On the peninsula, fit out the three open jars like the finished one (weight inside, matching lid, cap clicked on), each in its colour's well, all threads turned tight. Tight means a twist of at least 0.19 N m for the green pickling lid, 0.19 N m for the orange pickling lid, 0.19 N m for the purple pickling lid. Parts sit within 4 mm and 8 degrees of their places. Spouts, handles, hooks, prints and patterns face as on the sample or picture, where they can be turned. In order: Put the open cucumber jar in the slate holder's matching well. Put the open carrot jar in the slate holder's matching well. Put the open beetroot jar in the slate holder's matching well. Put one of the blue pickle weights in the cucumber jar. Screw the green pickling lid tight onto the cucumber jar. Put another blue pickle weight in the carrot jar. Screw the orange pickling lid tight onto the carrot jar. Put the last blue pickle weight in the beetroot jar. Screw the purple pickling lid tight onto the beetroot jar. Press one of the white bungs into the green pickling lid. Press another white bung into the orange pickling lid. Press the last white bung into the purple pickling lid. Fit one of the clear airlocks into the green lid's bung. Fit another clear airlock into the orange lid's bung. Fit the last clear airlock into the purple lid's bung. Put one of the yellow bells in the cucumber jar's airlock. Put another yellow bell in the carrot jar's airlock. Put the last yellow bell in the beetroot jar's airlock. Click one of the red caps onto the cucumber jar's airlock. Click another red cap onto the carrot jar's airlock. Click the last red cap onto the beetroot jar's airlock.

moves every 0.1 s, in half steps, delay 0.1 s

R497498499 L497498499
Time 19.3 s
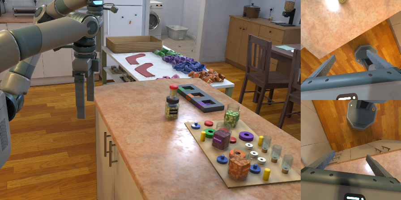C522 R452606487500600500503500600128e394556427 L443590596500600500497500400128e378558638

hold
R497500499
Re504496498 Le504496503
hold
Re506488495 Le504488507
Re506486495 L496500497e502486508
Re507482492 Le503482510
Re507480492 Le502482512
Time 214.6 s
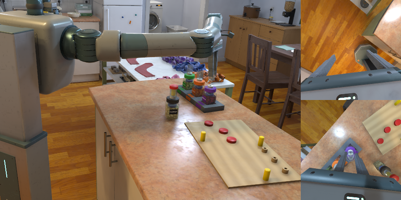C522 R585619634508599495446500416032e551563558 L359590695500600500591500459128e280507668

R498502501
R498512501
R499522498
R499528498e499502503
R499532498e500506504
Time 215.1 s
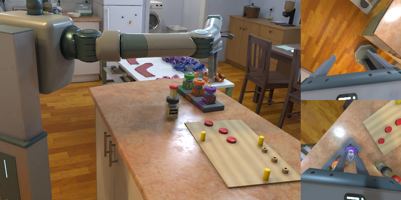C522 R585622635508599494446500416032e551563558 L359590695500600500591500459128e280507668

R497534499
R498542501
R500546500
R502542499500500500500
R502530499
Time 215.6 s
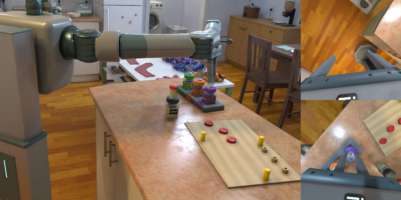C522 R585627634509599494446500416032e551565558 L359590695500600500591500459128e280507668

R501520497
R500506500
R500500500500500500514
hold
hold
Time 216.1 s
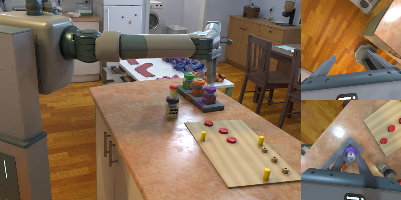C522 R585628635509599494446500416046e551565559 L359591695500600500591500459128e280507668

hold
hold
R496494497
hold
hold
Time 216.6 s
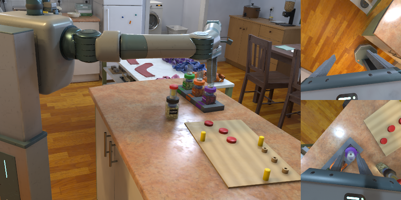C522 R585627635509599495446500416046e551565558 L359590695500600500591500459128e280507667

R499468498
R498436496
R500404487
R500394470
R508418433501500502500
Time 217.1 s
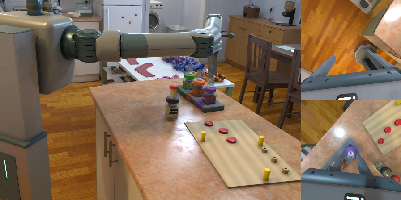C522 R585618634509599495446500416046e551563558 L359590695500600500591500459128e280507667

R513454396501500502490
R518490366
R521506356501500502500
R520514354502500504500
R520518356
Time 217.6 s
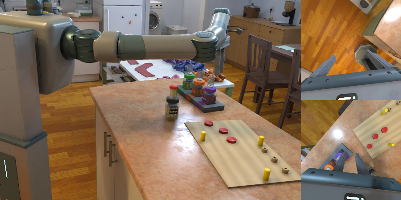C522 R588611612508600496446501416036e551562541 L359590695500600500591500459128e280507667

R518522357
R518524357499500503500
R520524356
R520524356502500504500
R520526356e464522401
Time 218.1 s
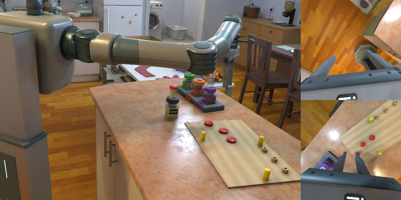C522 R593616583506600496446500416036e546566516 L359590695500600500591500459128e280507668

R520528356e461526408 Le501506502
R518530357501500502500
R519530359
R519532359501500502500
R519532359499500503500e455518431
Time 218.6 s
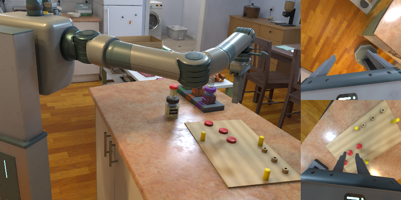C522 R597622554505600498446501416036e538571497 L359590695500600500591500459128e280508668

R519532359e459520440
R519532359501500502500
R519534359501502502500
R519536359501502502500
R519536359501500502500e469512462
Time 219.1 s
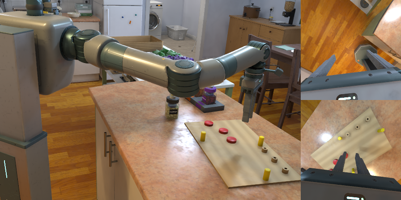C522 R601630526503600499446500416036e529575484 L359590695500600500591500459128e280508668

R519538359501500502500e472510467
R520540361e478514475
R518542362501500502500
R519546364
R516550367
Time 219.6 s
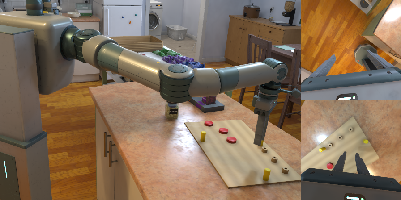C522 R605638498501600500446500416036e523577477 L359590695500600500591500459128e280508668

R515552386500500500500
R512550410e506512508
R507534444e509512509
R503518471e503512505
hold
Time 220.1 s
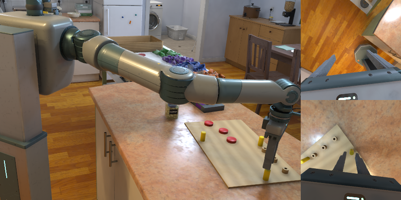C522 R608648479500600501446500416036e523578477 L359590695500600500591500459128e280508668

hold
hold
hold
R498508501
R496518502
